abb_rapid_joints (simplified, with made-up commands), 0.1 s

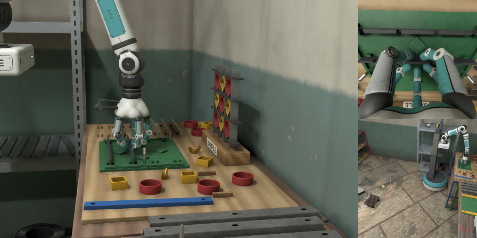R joints 21 45 113 -2 22 -56, 491 -165 44, -1 -1 -100, 80 60 -1, 29, tips 0 -26 145, 23 -8 145, 12 18 145, -11 15 143, -22 -7 145. Torso joints 791. Base. Camera 400 -1490 414, 17 96 -21, 98 -17 1
MoveAbsJ [20.7,45.3,113.4,-1.7,21.6,-56.3], v10, fine, tool0;
g_MoveTo 28.7;
Set_thumb [0.0,-26.5,145.3];
Set_index [22.8,-7.7,145.0];
Set_middle [12.2,18.5,144.8];
Set_ring [-10.9,14.8,143.3];
Set_little [-21.7,-6.5,145.0];
Set_torso [790.8];
Set_base [0.0,0.0,0.0];

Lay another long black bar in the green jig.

MoveAbsJ [19.7,42.5,115.0,-1.6,22.8,-55.4], v150, fine, tool0;
g_MoveTo 47.0;
Set_thumb [0.0,-32.7,145.8];
Set_index [30.1,-10.3,146.9];
Set_middle [19.0,25.9,146.5];
Set_ring [-17.5,24.6,146.2];
Set_little [-29.8,-9.8,146.6];
Set_base [0.0,-0.2,0.0];
